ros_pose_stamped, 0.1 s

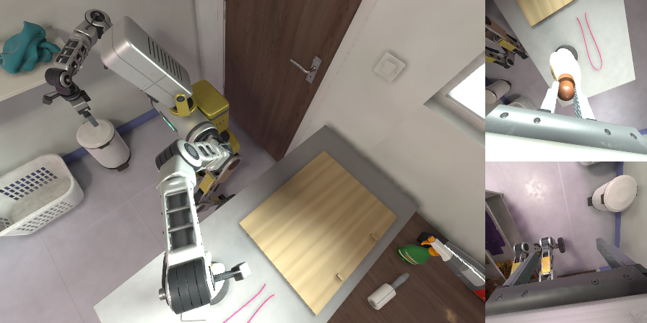R 327 -332 962, 0 0 -100, 0 -100 0, 110. L 333 523 1226, 0 0 -100, 64 77 0, 28. Base. Camera 295 549 1827, -35 -30 -89, -75 66 8
right_pose: {position: {x: 0.3272, y: -0.3317, z: 0.9621}, orientation: {x: 1.000, y: 0.000, z: 0.000, w: 0.000}}
right_gripper: {position: 0.1100}
left_pose: {position: {x: 0.3333, y: 0.5231, z: 1.2257}, orientation: {x: 0.338, y: 0.941, z: 0.001, w: 0.000}}
left_gripper: {position: 0.0278}
base: {forward: 0.0000, left: 0.0000, turn_left: 0.000}

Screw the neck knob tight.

right_pose: {position: {x: 0.3272, y: -0.3317, z: 0.9619}, orientation: {x: 1.000, y: 0.000, z: 0.000, w: 0.000}}
left_pose: {position: {x: 0.3335, y: 0.5232, z: 1.2259}, orientation: {x: 0.566, y: 0.824, z: 0.001, w: 0.001}}
left_gripper: {position: 0.0000}
base: {forward: 0.0001, left: 0.0000, turn_left: 0.000}
